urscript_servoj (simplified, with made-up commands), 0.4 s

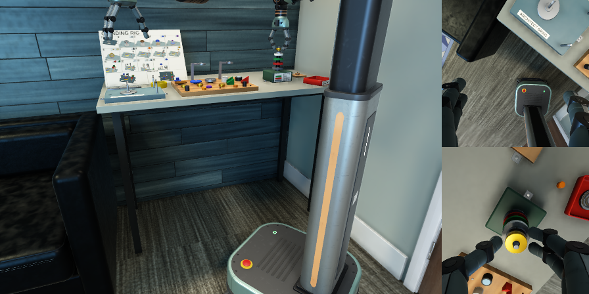R joints 6 52 74 -128 86 -14, 423 -583 1024, -1 0 -100, -100 -2 1, 34, tips 0 -26 145, 12 25 147, -12 25 146. L joints 31 0 84 0 -115 90, 563 239 1105, 0 0 -100, 0 -100 0, 126, tips 0 75 145, 12 -74 147, -12 -74 147. Torso joints 941. Base. Camera -300 840 1124, 57 -72 -39, -79 -62 -1
right: servoj([0.1045, 0.9123, 1.2972, -2.2378, 1.5097, -0.2404])
right: rq_move(186)
right: set_thumb([0.000, -0.026, 0.145])
right: set_index([0.012, 0.025, 0.147])
right: set_middle([-0.012, 0.025, 0.146])
left: servoj([0.5456, 0.0052, 1.4704, 0.0037, -2.0128, 1.5695])
left: rq_move(0)
left: set_thumb([0.000, 0.075, 0.145])
left: set_index([0.012, -0.074, 0.147])
left: set_middle([-0.012, -0.074, 0.147])
set_torso([0.941])
set_base([0.000, 0.000, 0.0000])

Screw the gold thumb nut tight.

right: servoj([0.0948, 0.9181, 1.3032, -2.2238, 1.5019, -1.1393])
right: set_index([0.012, 0.024, 0.147])
set_base([0.000, 0.000, -0.0001])
